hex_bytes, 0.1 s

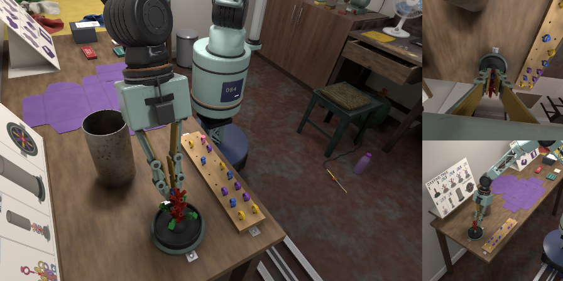R -52 461 345, 17 94 -30, 87 0 49, 10. Base. Camera 579, 6 67 74, 100 -8 0

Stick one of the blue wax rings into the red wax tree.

800800800800800800D92800800800
